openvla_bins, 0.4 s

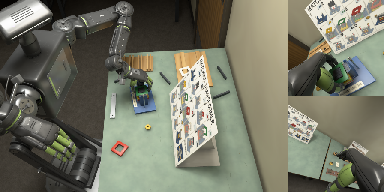R -254 141 862, 6 64 77, 98 12 -18, 96, tips 15 -12 123, 21 106 124, 4 106 125, -13 107 122, -28 104 102. L -12 -31 1531, 9 65 75, -98 19 -5, 57, tips 15 -10 125, 24 -82 125, 6 -82 126, -10 -41 60, -22 -40 54. Base. Camera 1234, -6 -64 -77

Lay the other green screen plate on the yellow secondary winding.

128 128 128 128 128 128 255 128 128 128 128 128 128 128 128 128 128 128 128 128 128 128 128 130 130 130 127 126 112 128 128 128 128 128 128 128 128 128 128 128 128 128 128 128 128 128 128
